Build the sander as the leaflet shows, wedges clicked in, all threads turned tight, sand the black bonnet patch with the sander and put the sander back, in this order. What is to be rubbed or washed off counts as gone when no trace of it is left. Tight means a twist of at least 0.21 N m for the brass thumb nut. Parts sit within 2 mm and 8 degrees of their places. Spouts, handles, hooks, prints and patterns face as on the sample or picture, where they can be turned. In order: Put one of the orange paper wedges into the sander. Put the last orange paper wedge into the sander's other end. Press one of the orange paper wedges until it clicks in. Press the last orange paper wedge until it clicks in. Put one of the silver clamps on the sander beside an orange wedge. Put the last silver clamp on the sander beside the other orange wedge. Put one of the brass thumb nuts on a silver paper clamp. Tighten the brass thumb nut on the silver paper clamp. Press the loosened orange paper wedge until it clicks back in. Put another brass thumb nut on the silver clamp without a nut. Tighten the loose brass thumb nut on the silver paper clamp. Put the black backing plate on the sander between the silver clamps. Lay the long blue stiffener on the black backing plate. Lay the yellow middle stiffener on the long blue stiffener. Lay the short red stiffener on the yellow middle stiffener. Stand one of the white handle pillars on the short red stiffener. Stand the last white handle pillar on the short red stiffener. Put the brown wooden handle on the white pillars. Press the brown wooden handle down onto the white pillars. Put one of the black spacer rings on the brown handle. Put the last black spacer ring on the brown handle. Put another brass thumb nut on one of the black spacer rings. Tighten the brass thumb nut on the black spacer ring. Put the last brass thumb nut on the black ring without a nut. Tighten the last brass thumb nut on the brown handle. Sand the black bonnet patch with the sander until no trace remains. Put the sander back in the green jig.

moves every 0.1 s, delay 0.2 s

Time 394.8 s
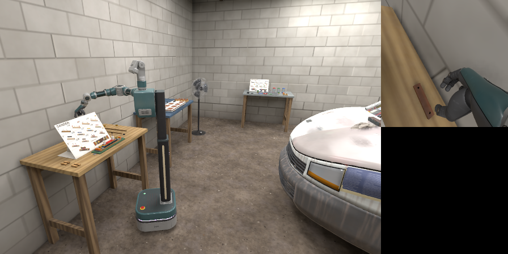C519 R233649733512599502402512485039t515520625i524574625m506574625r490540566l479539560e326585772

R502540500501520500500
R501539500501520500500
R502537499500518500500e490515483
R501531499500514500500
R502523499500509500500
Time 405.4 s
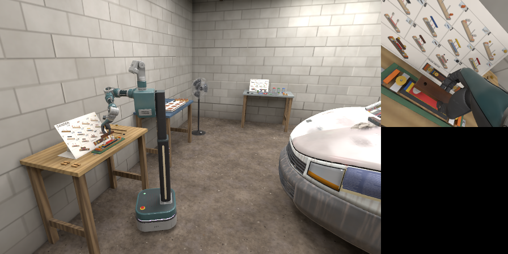C519 R318664673509600498405509531023t514528624i523566625m506566625r490543556l478542551e311584738

R501514499i498487496
R502514499
R502512499
R502509499t504528490m499488496
hold
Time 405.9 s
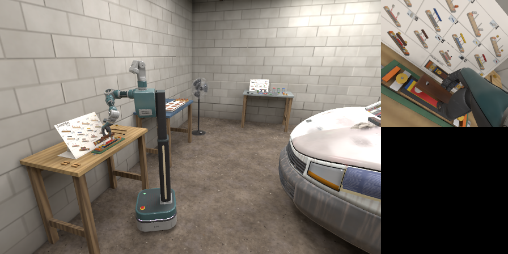C519 R318669673508600497405508531022t514528624i524565625m506565624r490543556l478542551e311589738

Rt503520493i498488496m500492498
hold
Rt501509497i499494498m500497499
Rt500500499i501500500m499500499
Rt500500499i500501500m499501499
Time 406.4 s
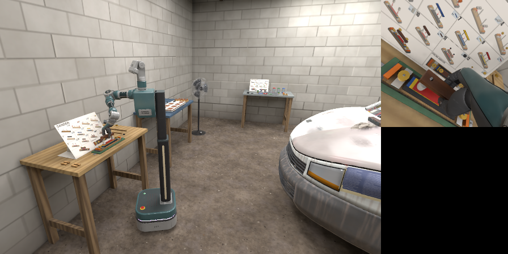C519 R318672672509600497405509531007t515537622i523561624m506557623r490543556l478542551e310591737

Rt500500499i500502500m500502499
Rt500499500i500502500m500503500
Rt500499500i500503500m500503500
Rt500492501i500508501m500510501r500500503l501498502
Rt500489501m500512502r500499504l500499503
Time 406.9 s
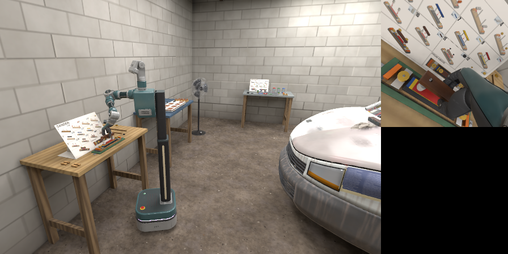C519 R318671673509600497405509531016t515532623i523564624m506561623r490543556l478542551e310590737

Rt500489501m501511502r500498507l500498506
Rt500494501m500504502
Rt500499501m500500501r500501503l500500503
Rt500501500r500500502l501500502
Ri500501501r500500502
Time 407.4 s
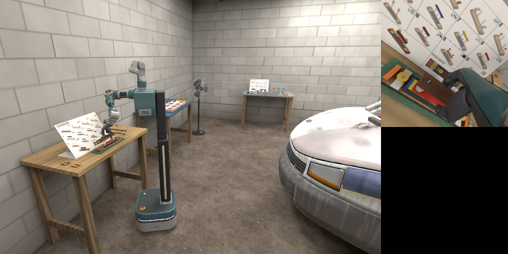C519 R318671673509600498405509531038t515519624i523572625m506574625r490541563l478539557e310590737

Rr500499502
Rl500500501
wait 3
R501491499
R501483499e500486501
R501476499
R501476498
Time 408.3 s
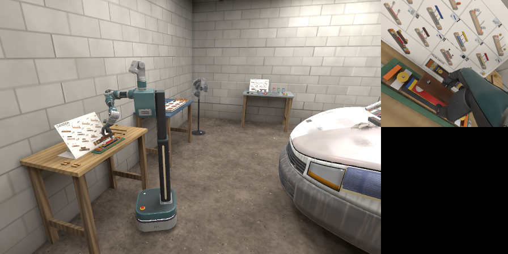C519 R318669673509600498405509531037t515521624i523573626m506573626r490541566l478539560e310590737

R498481493
R496487487
R495494483
R495498484
R498500490
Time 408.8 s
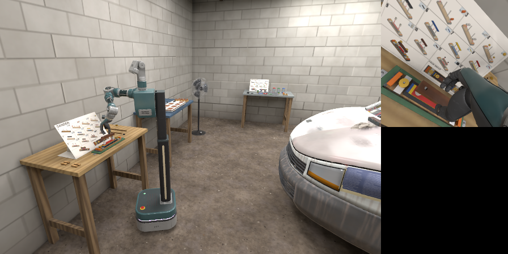C519 R316660669509600497405509531037t515521624i523573626m506573626r490541566l478539560e310583737

hold
hold
hold
hold
Rt500505500i500493499m500494499
